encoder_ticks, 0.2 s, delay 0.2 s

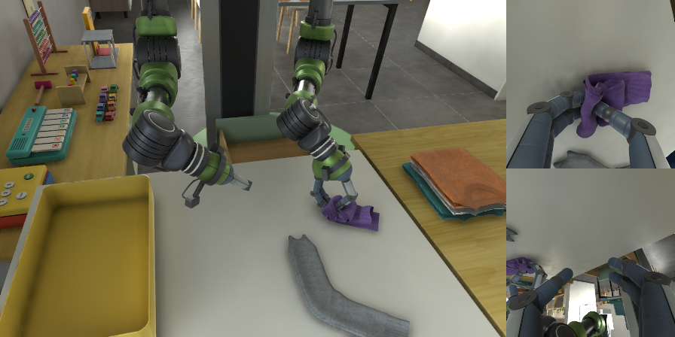R joints -6 24 74 54 -94 148, 538 -30 888, -54 34 -77, -53 -85 0, 51, tips 0 -34 146, 12 33 147, -12 33 147. L joints -15 0 95 -52 -77 -105, 536 222 802, 14 21 -97, 55 79 25, 3, tips 0 9 140, 12 -12 143, -12 -10 143. Torso joints 644. Base. Camera 1128 -33 1416, -76 7 -64, 5 100 4
1980,2315,2892,2665,983,3733,51,0,-34,146,12,33,147,-12,33,147,1874,2050,3130,1453,1172,850,3,0,9,140,12,-12,143,-12,-10,143,644,0,0,2048

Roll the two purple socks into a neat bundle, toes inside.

1980,2316,2891,2665,983,3733,51,0,-34,146,12,33,147,-12,33,147,1887,2054,3132,1472,1175,833,0,0,-12,129,12,7,135,-12,8,135,644,0,0,2048
